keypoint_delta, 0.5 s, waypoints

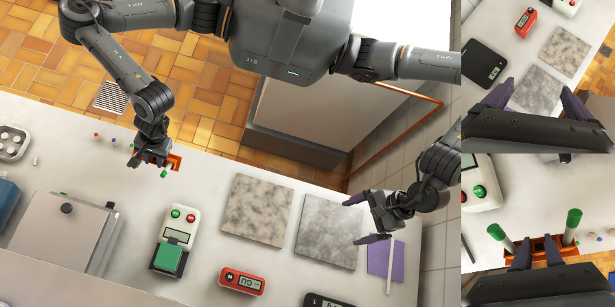R -107 1049 398, -3 99 -11, -96 0 28, 28. L 434 920 198, -44 89 -11, -14 6 99, 94. Base. Camera 2036, 11 92 38, 99 -12 0

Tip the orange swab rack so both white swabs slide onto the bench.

R508509481505495582560495571 L500500500 B500500500
